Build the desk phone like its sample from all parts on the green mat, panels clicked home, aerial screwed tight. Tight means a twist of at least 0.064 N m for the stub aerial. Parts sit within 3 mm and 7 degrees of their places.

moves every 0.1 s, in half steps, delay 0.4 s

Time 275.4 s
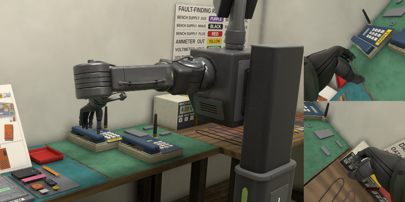C512 R556593700500600500419500559026t513520604i520559605m506559605r492534555l482533550e651541685 L454605601500600500556500417061t512497605i517425605m504424606r489424602l478424591e466546507

hold
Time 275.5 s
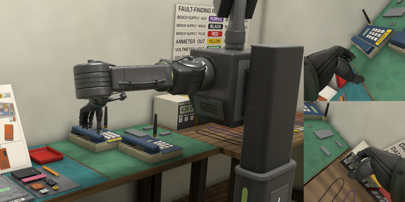C512 R556593700500600500419500559026t513520604i520559605m506559605r492534555l482533550e651541685 L454605601500600500556500417061t512497605i517425605m504424606r489424602l478424591e466546507

done
